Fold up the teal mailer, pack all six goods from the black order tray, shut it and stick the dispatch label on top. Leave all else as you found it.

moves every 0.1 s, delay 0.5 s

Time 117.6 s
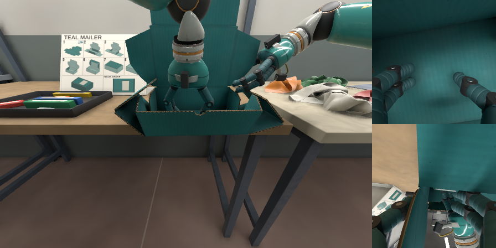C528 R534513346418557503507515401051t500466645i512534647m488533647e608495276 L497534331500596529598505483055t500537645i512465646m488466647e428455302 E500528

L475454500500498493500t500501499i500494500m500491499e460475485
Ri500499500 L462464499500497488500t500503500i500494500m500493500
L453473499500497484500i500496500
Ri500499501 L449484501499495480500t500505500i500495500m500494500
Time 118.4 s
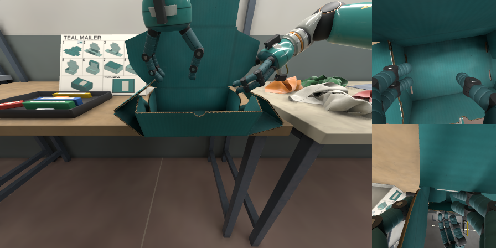C528 R534514346418557503507515401051t500465646i512534646m488533647e608495276 L484505330512595529599492485066t500543645i512459646m488459647e402440290 E500528

L469516513500494474500
L483527512501495476500
Rt500501499 L497537512502495479500t500498500i500501500m500501500
L508538511501496483500t500499500
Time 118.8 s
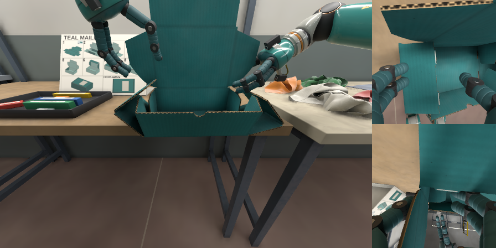C528 R534514346418557503507515401051t500465646i512533647m488533647e608495276 L467502331539587530592462493074t500546645i512455646m488455647e381445275 E500528

L514530508501498488500t500495500i500504500m500504500
L518512504501499494500t500488500i500512500m500512500
L520497501501500498500t500493500i500505500m500505500
L520494500t500498500
